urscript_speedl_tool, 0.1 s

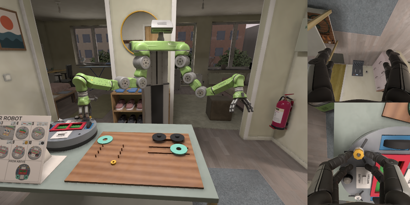R -472 411 959, 0 100 0, 15 0 -99, 30, tips 18 -23 147, 18 23 147, -18 23 147, -18 -23 147. L 671 433 1084, 1 90 -44, 100 0 3, 126, tips 18 74 147, 18 -74 147, -18 -74 147, -18 74 147. Base. Camera 506, 0 31 95, 100 1 0

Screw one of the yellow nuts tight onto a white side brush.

speedl(in_tool([0.008, 0.039, 0.000, 0.02, 0.01, -1.92]), a=5) # right
rq_move(194) # right
set_thumb([0.000, 0.000, 0.000]) # right
set_index([0.000, 0.000, 0.000]) # right
set_middle([0.000, 0.000, 0.000]) # right
set_ring([0.000, 0.000, 0.000]) # right
speedl(in_tool([0.000, 0.000, 0.000, 0.00, 0.00, 0.00]), a=5) # left
rq_move(0) # left
set_thumb([0.000, 0.000, 0.000]) # left
set_index([0.000, 0.000, 0.000]) # left
set_middle([0.000, 0.000, 0.000]) # left
set_ring([0.000, 0.000, 0.000]) # left
set_base([0.000, 0.000, 0.00])
